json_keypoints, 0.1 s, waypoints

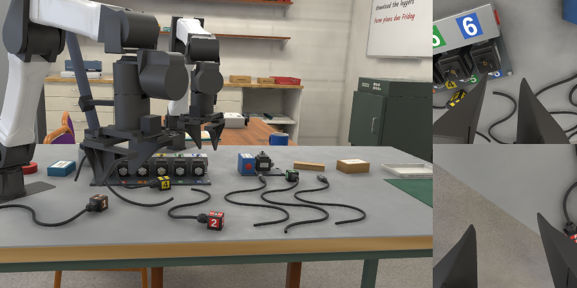R 397 -296 117, 0 3 -100, -2 100 3, 75. L 338 80 94, 4 -1 -100, 97 24 3, 40. Camera 904 -769 331, -52 82 -22, 84 54 4
{"right": {"points": [397.5, -300.1, 237.4, 398.5, -343.8, 116.0, 396.3, -248.9, 119.0]}, "left": {"points": [333.8, 81.4, 213.6, 367.3, 87.3, 94.6, 309.1, 72.9, 92.7]}}

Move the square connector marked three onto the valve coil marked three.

{"left": {"points": [320.1, 27.8, 209.8, 354.8, 23.1, 91.1, 295.4, 31.0, 88.6]}}
